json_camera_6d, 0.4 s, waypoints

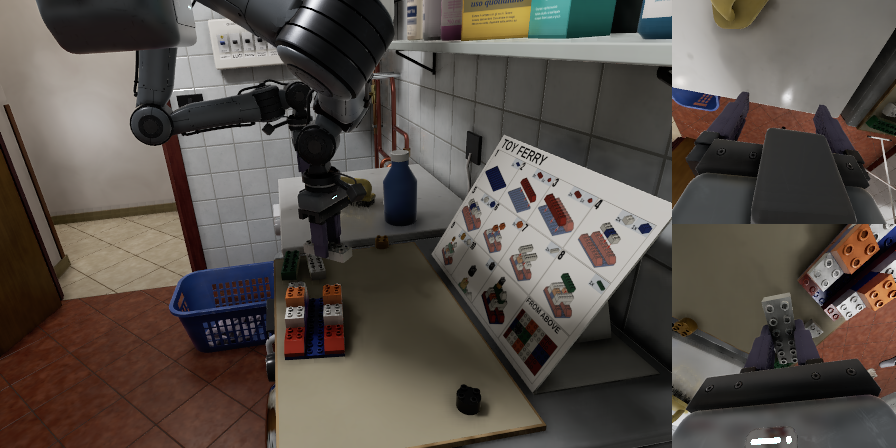R -17 44 831, 7 91 41, -57 37 -73, 30. L -86 -144 1178, 7 91 40, 17 39 -91, 94. Base. Camera 474, -7 -91 -40
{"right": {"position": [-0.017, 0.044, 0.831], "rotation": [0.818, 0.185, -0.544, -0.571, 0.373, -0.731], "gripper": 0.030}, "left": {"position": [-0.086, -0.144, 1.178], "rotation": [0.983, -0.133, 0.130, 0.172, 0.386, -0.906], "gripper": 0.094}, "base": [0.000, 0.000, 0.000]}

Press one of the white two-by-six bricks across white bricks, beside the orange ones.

{"right": {"position": [-0.038, 0.072, 0.764], "rotation": [0.995, -0.030, -0.094, -0.073, 0.411, -0.909], "gripper": 0.000}, "left": {"position": [-0.086, -0.144, 1.178], "rotation": [0.983, -0.133, 0.130, 0.172, 0.387, -0.906], "gripper": 0.094}, "base": [0.000, 0.000, 0.000]}
